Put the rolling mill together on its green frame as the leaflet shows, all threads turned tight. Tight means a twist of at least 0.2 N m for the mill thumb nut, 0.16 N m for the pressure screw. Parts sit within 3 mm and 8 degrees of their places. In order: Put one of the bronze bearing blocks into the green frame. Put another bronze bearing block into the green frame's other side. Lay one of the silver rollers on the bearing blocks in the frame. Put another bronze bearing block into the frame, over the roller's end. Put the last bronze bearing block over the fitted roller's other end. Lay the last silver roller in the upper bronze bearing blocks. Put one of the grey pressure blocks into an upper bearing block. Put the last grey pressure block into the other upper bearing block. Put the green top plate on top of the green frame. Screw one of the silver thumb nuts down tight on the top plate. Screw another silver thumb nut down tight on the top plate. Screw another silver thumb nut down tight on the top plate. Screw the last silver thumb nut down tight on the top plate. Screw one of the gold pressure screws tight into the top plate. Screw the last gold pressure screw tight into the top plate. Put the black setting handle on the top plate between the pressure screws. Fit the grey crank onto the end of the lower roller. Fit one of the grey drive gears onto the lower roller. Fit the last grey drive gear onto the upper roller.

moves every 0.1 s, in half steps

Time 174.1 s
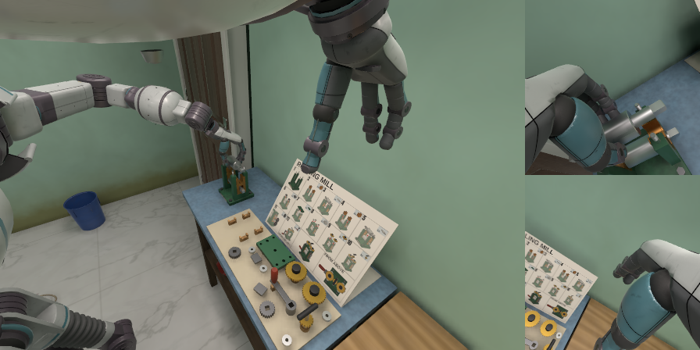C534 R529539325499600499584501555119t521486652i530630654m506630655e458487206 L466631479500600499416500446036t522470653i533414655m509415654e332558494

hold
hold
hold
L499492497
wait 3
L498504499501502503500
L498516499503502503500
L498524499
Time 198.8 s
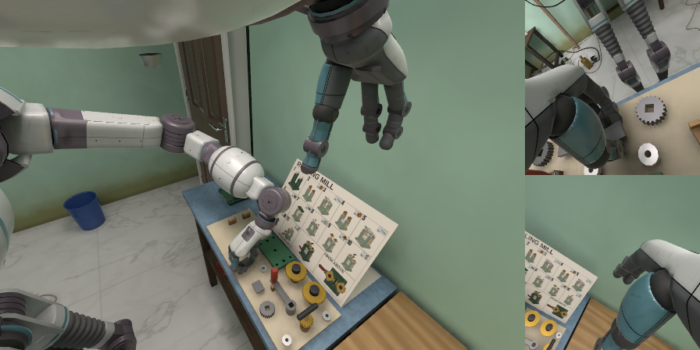C534 R529538325499600500584501555119t521486652i530630654m506630655e459487206 L485671376504600503578495563023t522465653i534422655m509422654e421585449

hold
hold
hold
L500486500
L500464500e501476507
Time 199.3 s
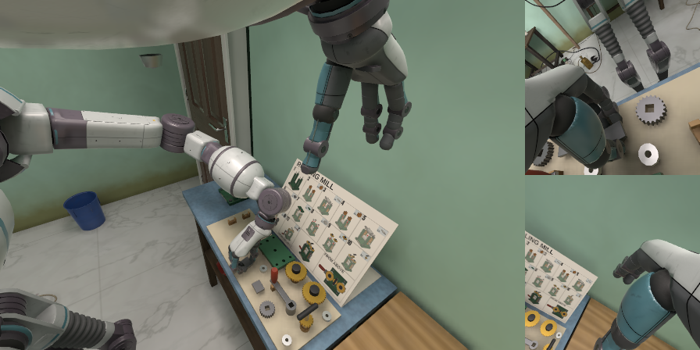C534 R529539325499600500584501555119t521486652i530630654m506630655e459488206 L485670376504600503578495563023t522465653i534422654m510422654e421585449

L501434507500494500500e495460520
L497410521500486500500e484450537
L494400539500478500500e467452553
L491402555500470500500e454452563
L491416570499462502500e442458566
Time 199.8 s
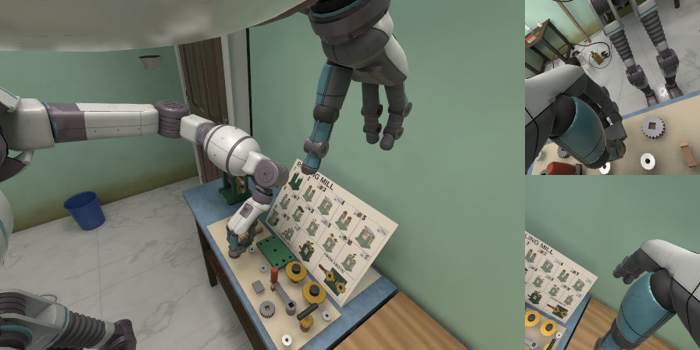C534 R529539325499600500584501555119t521486652i530630654m506630655e459487206 L484649382504600505568494573023t522465653i534422654m510422654e416574459

L489434578499458502500e434466565
L489452583497458501500e430476563
L488468586497460501500e427482560
L488476591499460502500e425486554
L490476590500460500500e426484548
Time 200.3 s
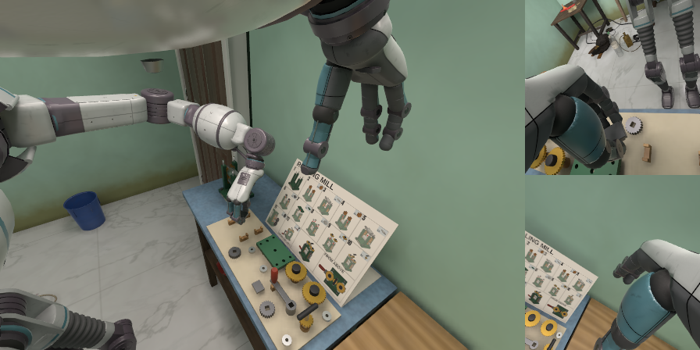C534 R529539325499600500584501555119t521486652i530630654m506630655e459488206 L481638403502600505539495592023t522465653i534422654m510422654e398568474

L489476589500460500500e425484545
L487478588500460500500e425486541
L486478590500460500500e426484539
L488476591500460500500e427482535
L486478590500460500500e429486532
